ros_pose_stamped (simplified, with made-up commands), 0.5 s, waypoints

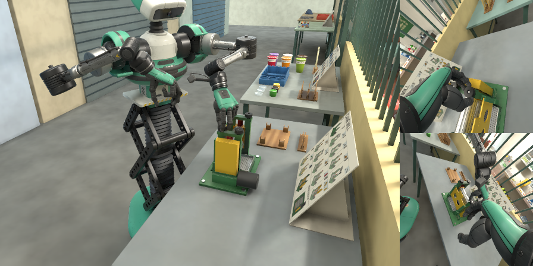R 415 -223 333, -1 0 -100, 35 94 -1, 42, tips 15 18 124, 24 76 126, 6 76 125, -10 41 66, -21 39 59. L 532 -52 230, 0 1 -100, -96 29 0, 23, tips 14 -27 124, 25 -65 126, 6 -64 125, -10 -43 56, -22 -42 50. Base. Camera 1272 -757 706, -70 56 -44, 63 78 -1
right_pose: {position: {x: 0.4155, y: -0.2228, z: 0.3327}, orientation: {x: -0.178, y: -0.984, z: 0.002, w: 0.005}}
right_gripper: {position: 0.0422}
right_thumb: {thumb_x: 0.0146, thumb_y: 0.0184, thumb_z: 0.1239}
right_index: {index_x: 0.0239, index_y: 0.0757, index_z: 0.1257}
right_middle: {middle_x: 0.0059, middle_y: 0.0755, middle_z: 0.1253}
right_ring: {ring_x: -0.0095, ring_y: 0.0406, ring_z: 0.0661}
right_little: {little_x: -0.0215, little_y: 0.0389, little_z: 0.0592}
left_pose: {position: {x: 0.5322, y: -0.0524, z: 0.2304}, orientation: {x: -0.597, y: 0.802, z: 0.002, w: 0.003}}
left_gripper: {position: 0.0226}
left_thumb: {thumb_x: 0.0145, thumb_y: -0.0271, thumb_z: 0.1244}
left_index: {index_x: 0.0245, index_y: -0.0655, index_z: 0.1257}
left_middle: {middle_x: 0.0060, middle_y: -0.0637, middle_z: 0.1246}
left_ring: {ring_x: -0.0101, ring_y: -0.0433, ring_z: 0.0558}
left_little: {little_x: -0.0219, little_y: -0.0420, little_z: 0.0505}
base: {forward: 0.0000, left: 0.0000, turn_left: 0.000}

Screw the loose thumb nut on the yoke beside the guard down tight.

right_pose: {position: {x: 0.4154, y: -0.2232, z: 0.3327}, orientation: {x: -0.178, y: -0.984, z: 0.002, w: 0.005}}
right_gripper: {position: 0.0426}
right_thumb: {thumb_x: 0.0147, thumb_y: 0.0181, thumb_z: 0.1239}
right_index: {index_x: 0.0239, index_y: 0.0756, index_z: 0.1257}
right_ring: {ring_x: -0.0096, ring_y: 0.0406, ring_z: 0.0663}
right_little: {little_x: -0.0213, little_y: 0.0389, little_z: 0.0593}
left_pose: {position: {x: 0.5321, y: -0.0540, z: 0.2316}, orientation: {x: -0.596, y: 0.803, z: 0.003, w: 0.004}}
left_gripper: {position: 0.0428}
left_thumb: {thumb_x: 0.0164, thumb_y: -0.0161, thumb_z: 0.1244}
left_index: {index_x: 0.0240, index_y: -0.0755, index_z: 0.1257}
left_middle: {middle_x: 0.0060, middle_y: -0.0746, middle_z: 0.1256}
left_ring: {ring_x: -0.0101, ring_y: -0.0418, ring_z: 0.0593}
left_little: {little_x: -0.0219, little_y: -0.0405, little_z: 0.0540}
base: {forward: -0.0002, left: 0.0000, turn_left: 0.000}
